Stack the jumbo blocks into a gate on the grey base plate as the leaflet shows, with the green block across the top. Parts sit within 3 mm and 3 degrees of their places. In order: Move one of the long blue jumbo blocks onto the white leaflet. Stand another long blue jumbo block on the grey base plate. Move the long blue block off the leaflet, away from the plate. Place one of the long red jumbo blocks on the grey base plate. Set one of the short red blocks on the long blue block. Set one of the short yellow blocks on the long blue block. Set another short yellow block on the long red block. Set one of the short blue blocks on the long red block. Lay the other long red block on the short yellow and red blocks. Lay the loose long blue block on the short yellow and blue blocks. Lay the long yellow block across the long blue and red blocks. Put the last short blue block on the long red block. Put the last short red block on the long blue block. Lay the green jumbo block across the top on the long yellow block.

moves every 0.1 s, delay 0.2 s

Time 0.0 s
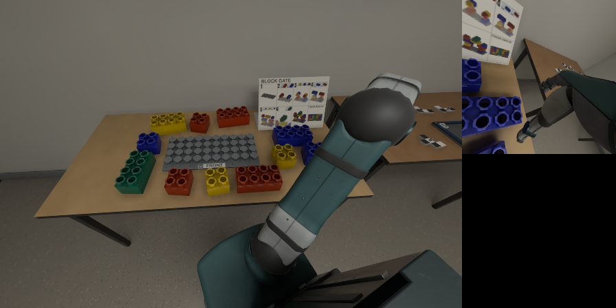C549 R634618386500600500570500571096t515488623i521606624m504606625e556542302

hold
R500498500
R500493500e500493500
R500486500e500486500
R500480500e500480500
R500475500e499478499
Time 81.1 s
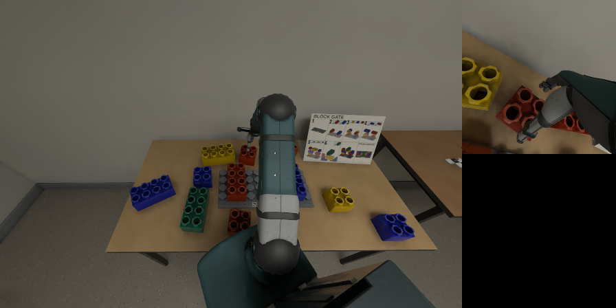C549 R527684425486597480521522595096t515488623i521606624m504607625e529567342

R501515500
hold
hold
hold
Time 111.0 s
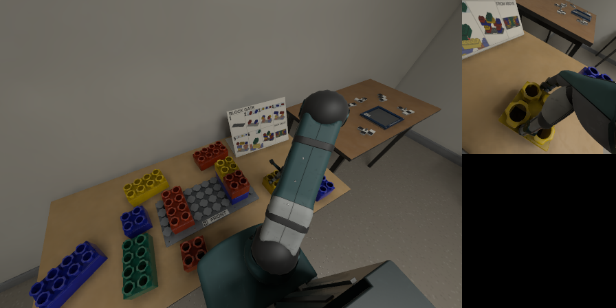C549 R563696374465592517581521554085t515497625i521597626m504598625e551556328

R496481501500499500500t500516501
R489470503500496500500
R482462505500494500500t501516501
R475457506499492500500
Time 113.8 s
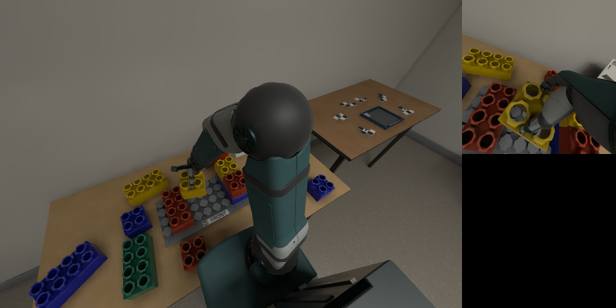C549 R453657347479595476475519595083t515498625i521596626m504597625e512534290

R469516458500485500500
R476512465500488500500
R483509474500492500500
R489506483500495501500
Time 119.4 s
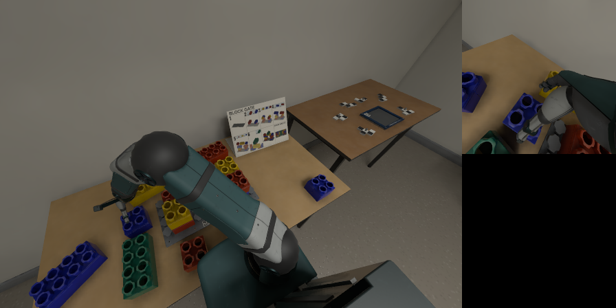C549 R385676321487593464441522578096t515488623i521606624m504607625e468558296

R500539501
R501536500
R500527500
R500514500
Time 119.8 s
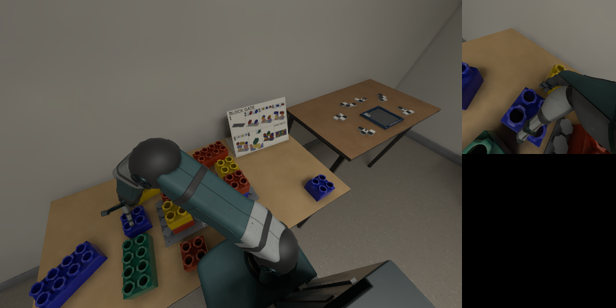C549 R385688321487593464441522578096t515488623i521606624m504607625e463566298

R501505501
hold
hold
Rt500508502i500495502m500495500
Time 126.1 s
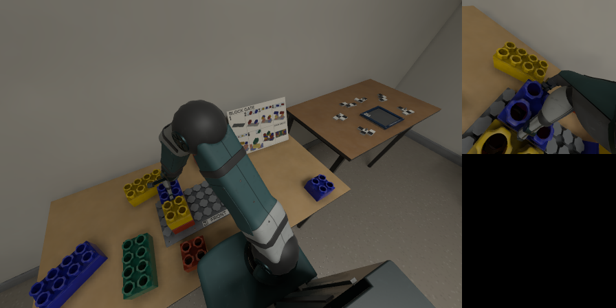C549 R425678347494596473451521584096t515489623i521605625m504606626e485550307

hold
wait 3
R500498500
R500488500
R501477501
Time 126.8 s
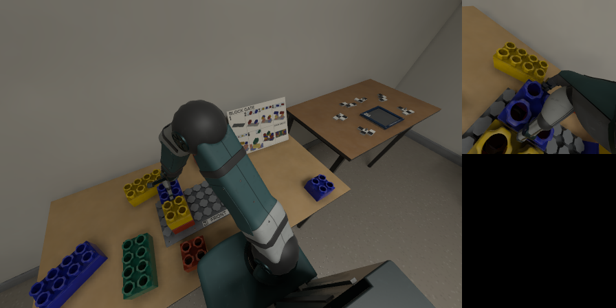C549 R425678347494596473451521584096t515488623i521605624m504607626e485550307

R503466505
R506462512501500499500
R514474527502500497500
R522491541503500496500
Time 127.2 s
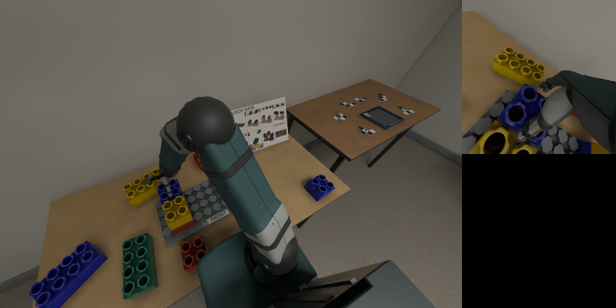C549 R426669348494596473451521585096t515488623i521605624m504607626e490545303

R525504549503500495500
R526508551503499495500
R527510550504499495500
R528511551504499495500
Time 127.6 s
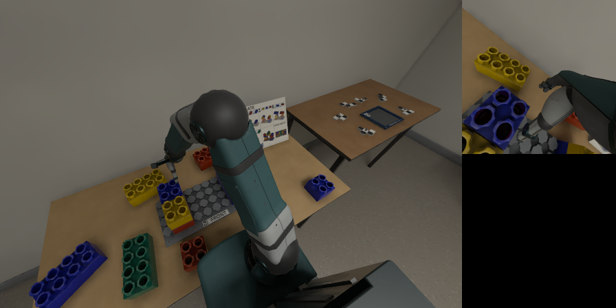C549 R433663363498597476452520585096t515488623i521605624m504607626e494545306

R528511551503498495500
R528510551503498495500
R528510551503498495500
R528510551503497495500
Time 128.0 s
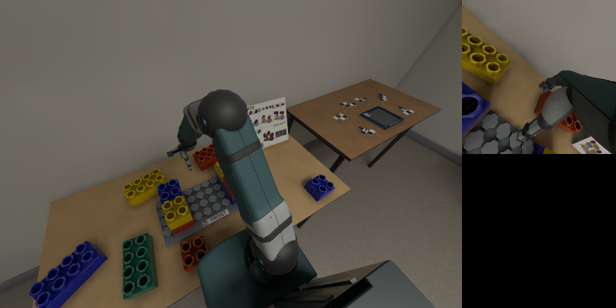C549 R444667384506598480452520585096t515488623i521605624m504607626e495551318

R527510550503496495500
R527510550503496495500
R525509546502497496500
R523509541502497496500
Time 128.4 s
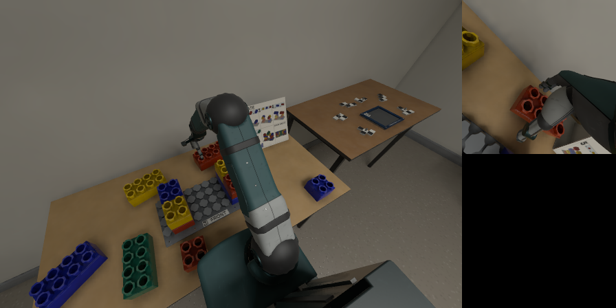C549 R455672405514598484449521584096t515488623i521605624m504607626e497559329

R518507532502497497500
R513505523502498498500
R507502512501499499500
R503500505
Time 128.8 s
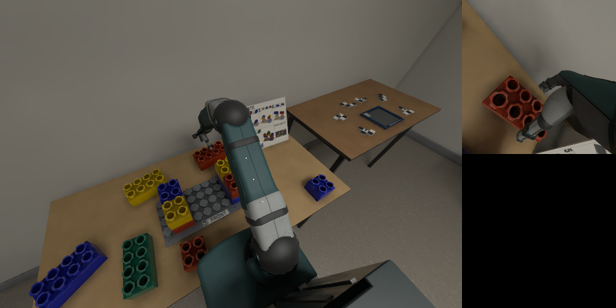C549 R465675422520597487447522582096t515488623i521605624m504607626e500569338

hold
hold
hold
hold
hold
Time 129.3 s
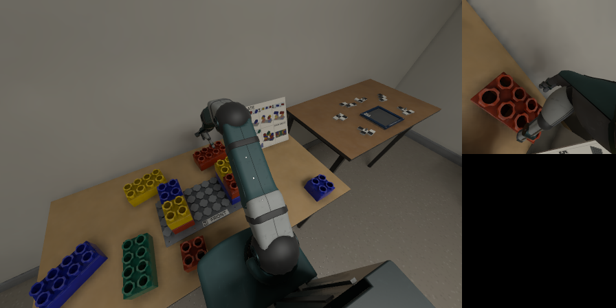C549 R466676425521597488447522582096t515488623i521605624m504607626e500571340

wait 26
R500511500
R500523500
R500535500
R500539500
R500535500
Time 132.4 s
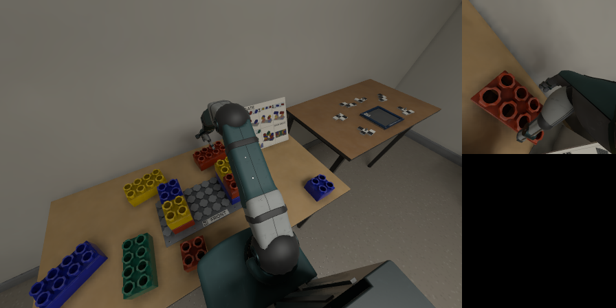C549 R466680425521597488447522582096t515488623i521605624m504607626e500573342

R500527500
R500515500
R500505500
hold
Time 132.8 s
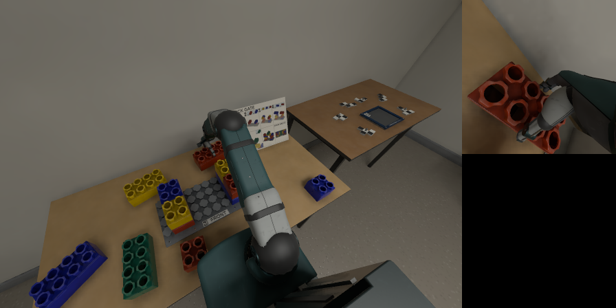C549 R466694425522597488447522582096t515488623i521605624m504607626e498582345

hold
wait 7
Rt500510502i500495501m500495500
Rt500511502
Ri500493501m500496500
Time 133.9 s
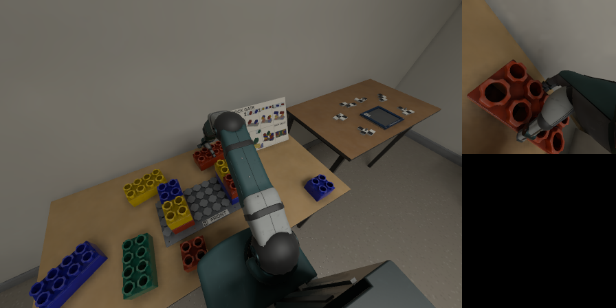C549 R466696425521597488447522582096t515488623i521605624m504607626e498582346

Rt500501500i500495500m500496500
Ri500501500m500496500
Rt500499500i500501500m500496500
Rm500496500
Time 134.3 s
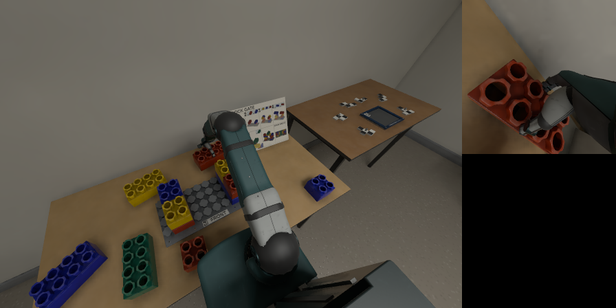C549 R466696425521597488447522582088t515496624i521598625m504600626e498582346

Rt500505501i500497501m500499500
Rt500512501i500493501m500498500
Rt500518501i500489501m500495500
R501498500t501517501i500489501m500494500
R501490499t500517501i500487502m500492500
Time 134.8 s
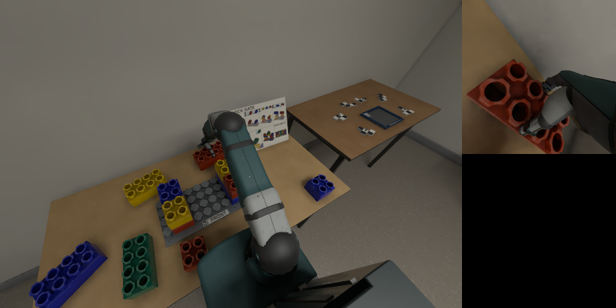C549 R466696425521597488447522582086t515497625i521599626m504598625e498582346

R502479497
R504467493
R506460490
R509456487
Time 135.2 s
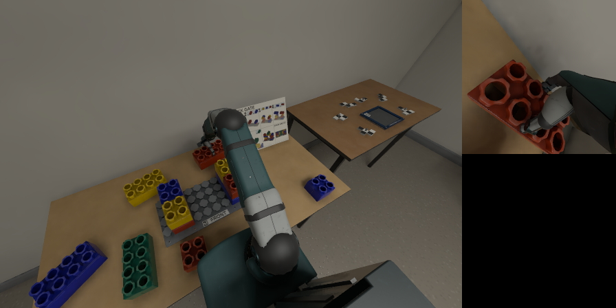C549 R467690424521597488447522582082t515500625i521597626m504598625e499579344

R511454484
R512452482500501500500
R512452481
R512454480499501500500
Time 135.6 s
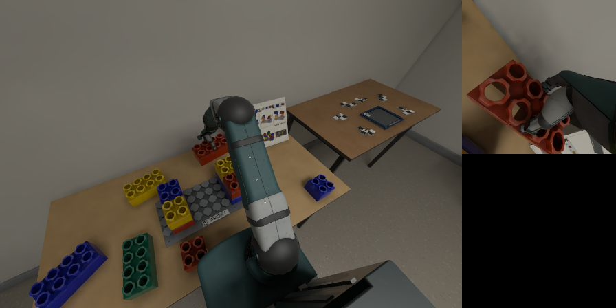C549 R471672418521597489447521582082t515500625i521597626m504598625e502565337

R513457478499501500500
R518466472499502500500
R523477465499502500500
R526488460499503500500
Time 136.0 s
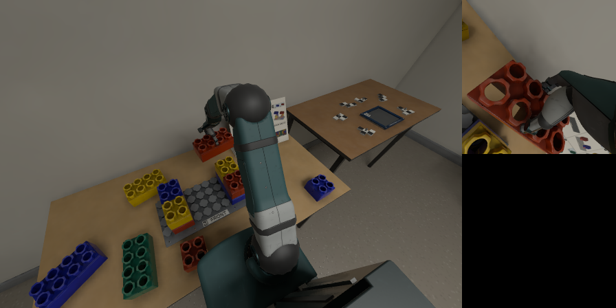C549 R476654409521597489448521583082t515500625i521597626m504598625e508551324

R527495457499503500500
R528498456499503500500
R528499457499503500500
R526499461499503500500
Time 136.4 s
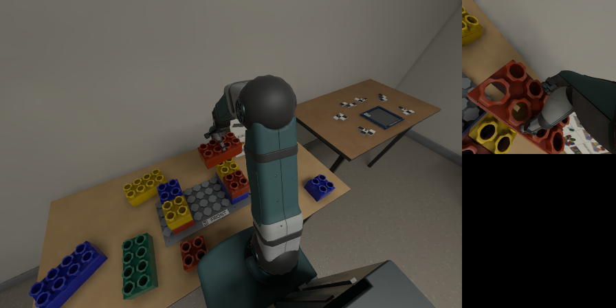C549 R486649392520597488451521585082t515500625i521597626m504598625e514541310

R523500465500503500500
R518500473
R513499481499502500500
R507499490
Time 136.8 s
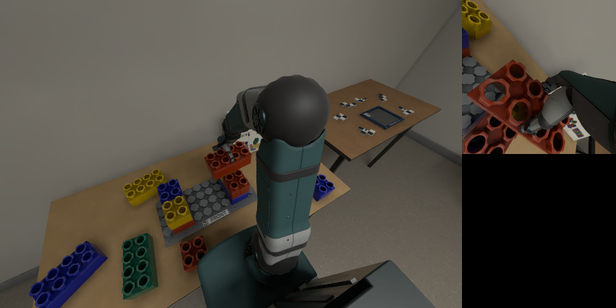C549 R496649376519597487455520587082t515500625i521597626m504598625e520535297

hold
R501500500
hold
hold
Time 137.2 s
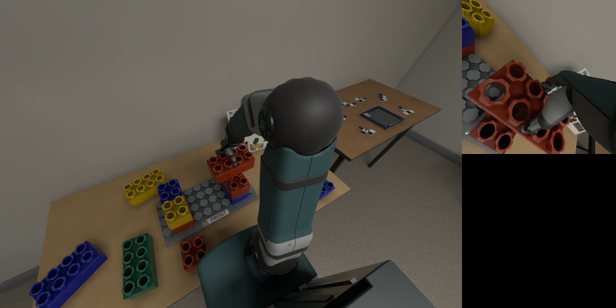C549 R499649372519597486456521588082t515500625i521597626m504598625e521533292

hold
R501508500t501516501i499488501
R501517500
R501517500499500500500
R500511500
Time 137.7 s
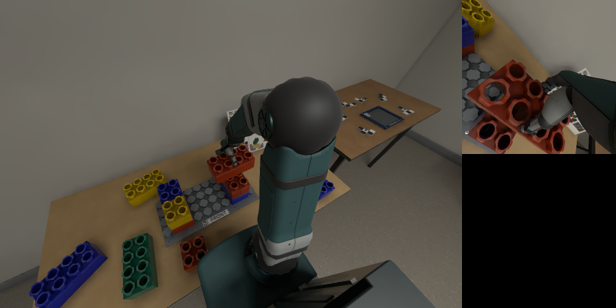C549 R499650373519597486457521588082t515500625i521597626m504598625e521534293

R500508499
R500508500
R501510500
R501511500501499500500
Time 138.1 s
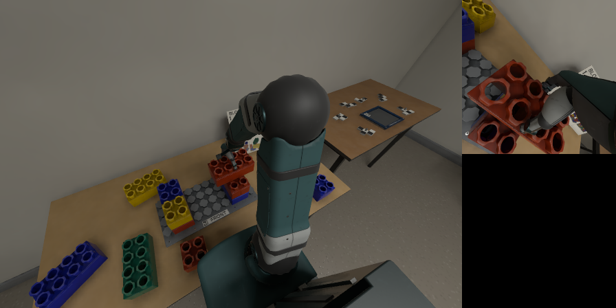C549 R499656372519597486457522587082t516500625i521597626m504598625e520535298

R501508500
R501504500
hold
hold
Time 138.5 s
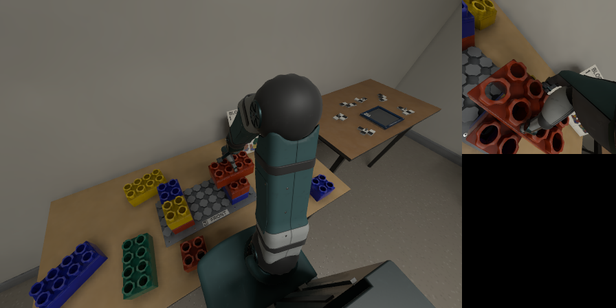C549 R499660373520597487456521587082t516500625i521597626m504597625e519536300

Rt500508501i500494501m500496500
Rt499500500i500501500m500500501
Rt500498500i500502500m500502500
Rt500496500m500504500
Rt500491499i500504500m500508500
Rt500490498i500506499m500507500
hold
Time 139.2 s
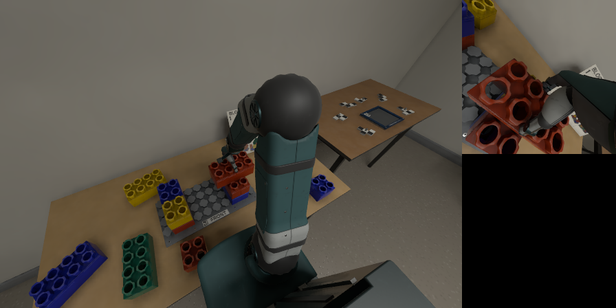C549 R499661373520597487456521587090t516495625i521600626m504601626e519536301

R500500500t500498499
hold
hold
hold
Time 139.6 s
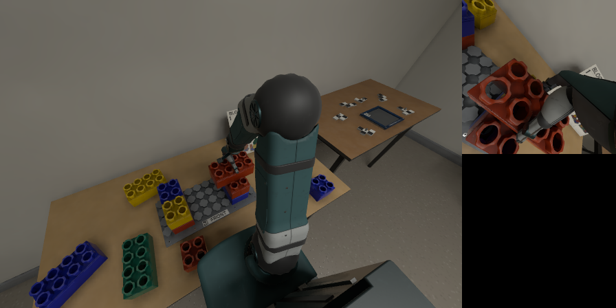C549 R499661373520597487456521587096t516488623i521605624m504607626e519536301

R500500500
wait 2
R500494500
R500483500
R498470498
R494461496500499500500
R483464489500497501500
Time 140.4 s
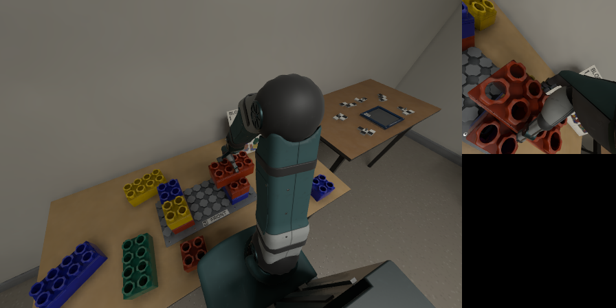C549 R499658372520597487456521587096t516488623i521605624m504607626e520535298

R468477479499495502500
R457491472499493503500
R452499470499492503500
R450503468498491503500
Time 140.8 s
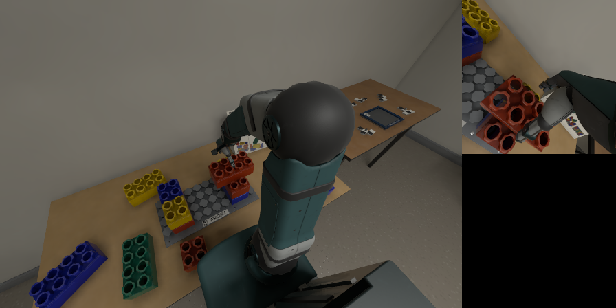C549 R492644368519597488452520585096t516488623i521605624m504607626e522532286

R449506468498491503500
R449509468498491504500
R449511467498491504500
R449511466498491504500
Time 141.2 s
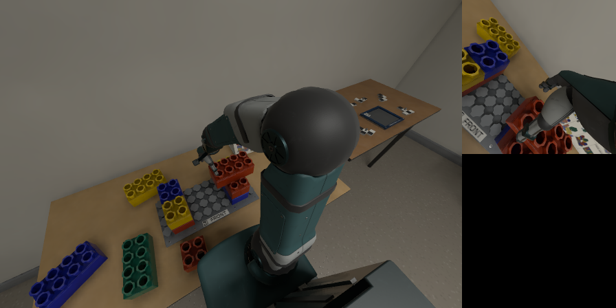C549 R473645356517598488441520578096t516488623i521605624m504607626e520532283

R449511467498492504500
R450512467497492503500
R450512467497492503500
R449512466498493503500
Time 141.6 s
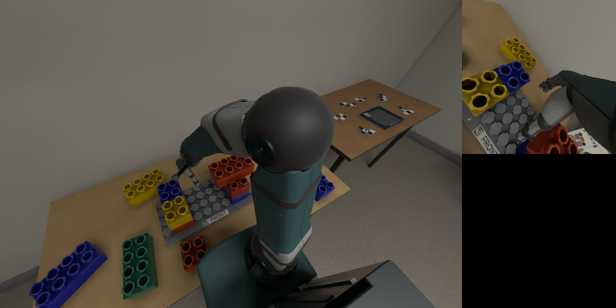C549 R454649344514598488431518570096t516488623i521605624m504607626e514533285

R450512466497494503500
R450512467497494503500
R450512467497494503500
R450511466497495503500
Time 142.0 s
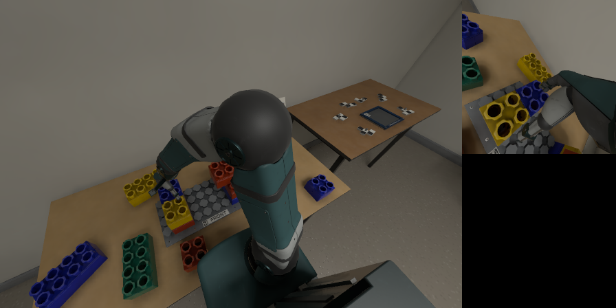C549 R434654331512598485423519561096t516488623i521605624m504607626e504535288

R451511466497496503500
R451512467497496503500
R452512468497497503500
R452512468497498503500
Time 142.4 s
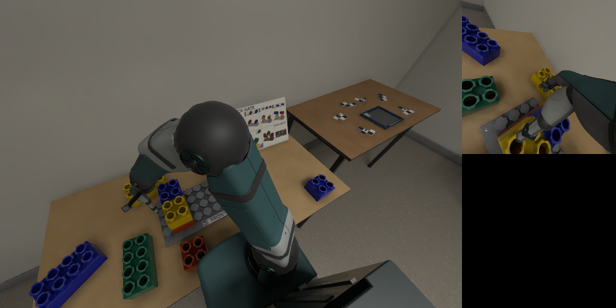C549 R414658318510598482418519555096t516488623i521605624m504607626e492540289

R452512467497498502500
R452512467497498502500
R452512468497499502500
R452512469497499502500
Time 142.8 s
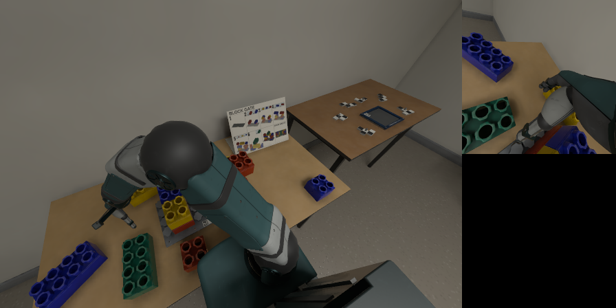C549 R394663306509597478416519550096t516488623i521605624m504607626e478547287

R452512469497500502500
R452512468496500502500
R453512468496501502500
R453512469497501502500
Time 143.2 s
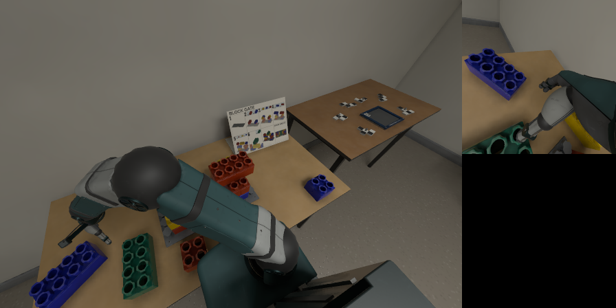C549 R375667293508596474415520548096t516488623i521605624m504607626e466557284

R453512470497501502500
R454512471497501502500
R458511473497502502500
R466510478497502502500
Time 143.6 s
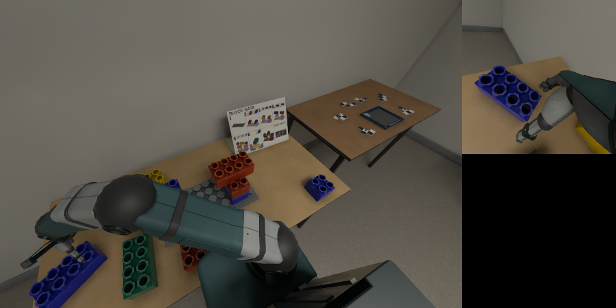C549 R355672280506595469415521548096t516488623i521605624m504607626e454571279

R474508483
R483505490499501501500
R492502495
hold
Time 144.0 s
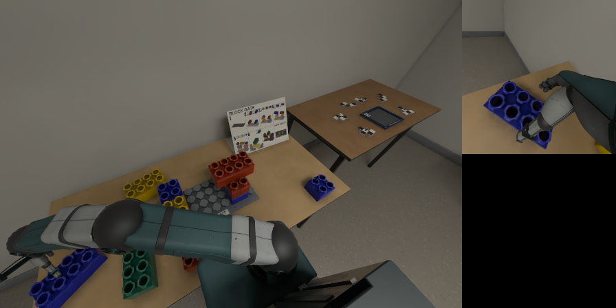C549 R340675271505594466415522548096t516488623i521605624m504607626e446587275

hold
hold
hold
hold
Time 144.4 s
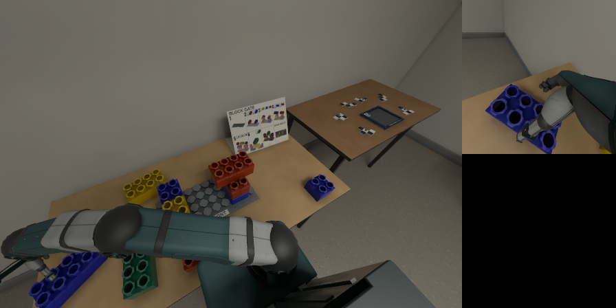C549 R338676270504594465415522549096t516488623i521605624m504607626e445590275

R501500500500500500500
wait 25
R500501500
R500510500
R500522500
R500534500
R500539500
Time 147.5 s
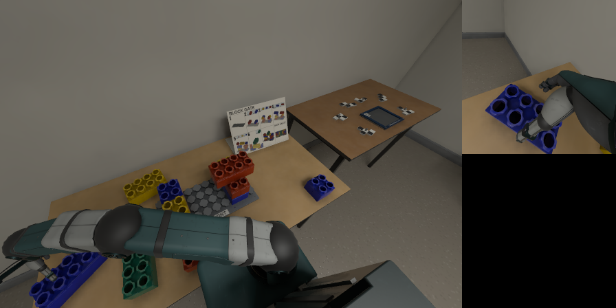C549 R338677270504594465415522549096t516488623i521605624m504607626e445590275

R500535500
R500527501
R500514501
hold
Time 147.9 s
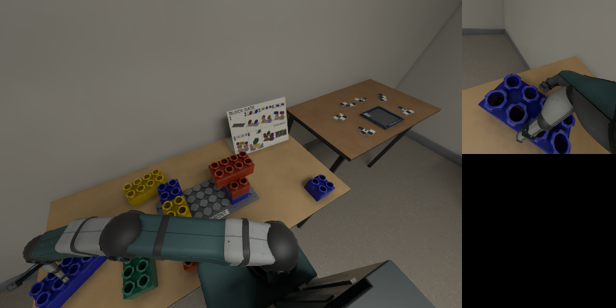C549 R338692269504594465415522549096t516488623i521605624m504607626e443600275

R500500500
hold
hold
hold
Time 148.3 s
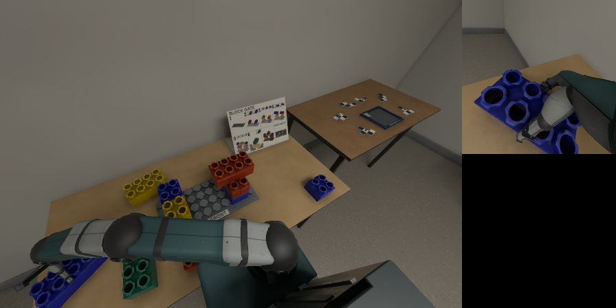C549 R338696270504594465415522549096t516488623i521605624m504607626e442603275

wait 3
Rt500506502i500497501m500496500
Rt500511502i500495501m500495500
hold
Ri500495500m500496500
Rt499498500i500495500m500496500
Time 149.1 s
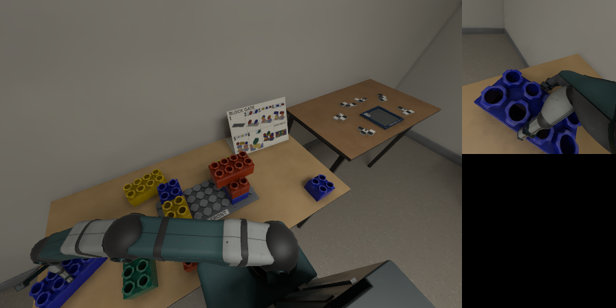C549 R338696270504594465415522549095t516493624i521602625m504603626e442603275

Ri501500500m500496500
Ri500501500m500496500
Rm500496500
Rt500503501i500497501m500499500
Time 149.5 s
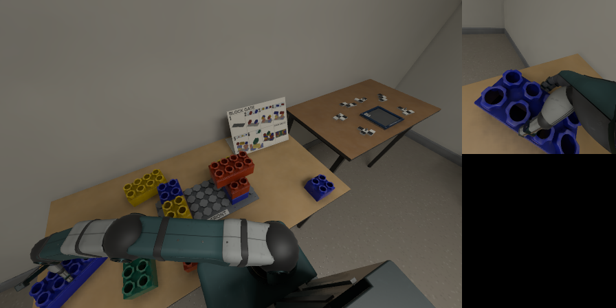C549 R338696270504594465415522549089t515494624i521599625m504598626e442603275

Rt500511502i500493501m500498500
Rt500517502i500489501m500496500
Rt500518502i499489501m500494500
R500499500
R502491501i499488501m500493500
R505480503
